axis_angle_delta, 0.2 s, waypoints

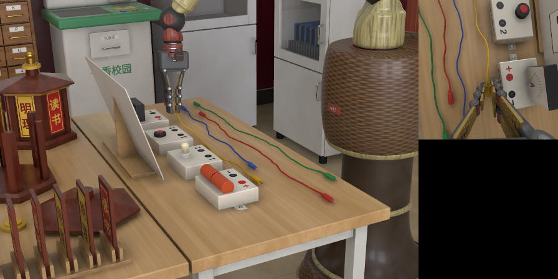R 660 -238 834, 11 16 -98, 99 -14 9, 12. Camera 1400 1476 1407, -42 -84 -35, -89 46 -3

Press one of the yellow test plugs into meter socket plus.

position: 0.4 -0.7 1.4; rotation: 0.87 -0.37 -0.33 16.3; gripper: 0.0
